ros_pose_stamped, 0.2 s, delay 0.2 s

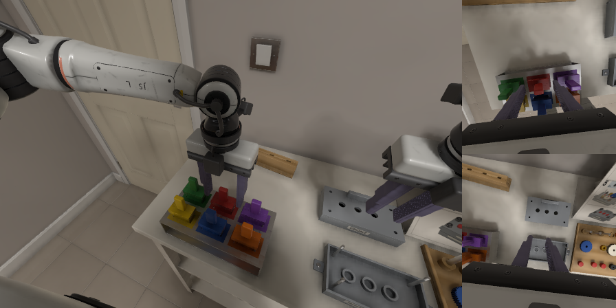R 404 -199 188, 20 -2 -98, -11 -99 0, 34. L 394 114 120, 0 0 -100, -12 -99 0, 72. Base. Camera 149 24 501, 70 21 -69, 28 -96 0
right_pose: {position: {x: 0.4039, y: -0.1994, z: 0.1879}, orientation: {x: 0.993, y: -0.057, z: 0.100, w: 0.006}}
right_gripper: {position: 0.0340}
left_pose: {position: {x: 0.3942, y: 0.1141, z: 0.1202}, orientation: {x: -0.998, y: 0.058, z: 0.002, w: 0.001}}
left_gripper: {position: 0.0718}
base: {forward: 0.0000, left: 0.0000, turn_left: 0.000}

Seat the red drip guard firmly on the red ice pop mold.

right_pose: {position: {x: 0.4040, y: -0.1996, z: 0.1877}, orientation: {x: 0.993, y: -0.057, z: 0.099, w: 0.006}}
left_pose: {position: {x: 0.3943, y: 0.1141, z: 0.1004}, orientation: {x: -0.998, y: 0.058, z: 0.000, w: -0.001}}
base: {forward: 0.0000, left: 0.0001, turn_left: 0.000}
